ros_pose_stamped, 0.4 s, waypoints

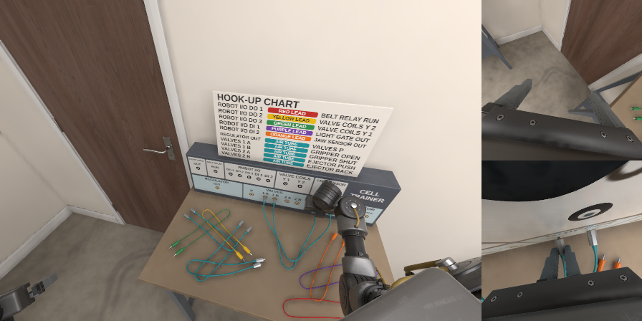R 473 -515 921, 27 -28 -92, -59 -81 7, 14. L 491 431 1043, 68 10 -73, 15 -99 0, 110. Base. Head -22 40. Camera 127 -31 1626, 71 -28 -64, -37 -93 0
right_pose: {position: {x: 0.4734, y: -0.5154, z: 0.9207}, orientation: {x: 0.934, y: -0.297, z: 0.173, w: 0.093}}
right_gripper: {position: 0.0138}
left_pose: {position: {x: 0.4912, y: 0.4313, z: 1.0432}, orientation: {x: -0.927, y: -0.069, z: -0.368, w: 0.025}}
left_gripper: {position: 0.1100}
base: {forward: 0.0000, left: 0.0000, turn_left: 0.000}
head: {pan: -0.376, tilt: 0.698}

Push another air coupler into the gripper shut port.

right_pose: {position: {x: 0.4778, y: -0.5150, z: 0.9266}, orientation: {x: 0.934, y: -0.295, z: 0.179, w: 0.092}}
right_gripper: {position: 0.0000}
left_pose: {position: {x: 0.4922, y: 0.4312, z: 1.0426}, orientation: {x: -0.927, y: -0.069, z: -0.368, w: 0.025}}
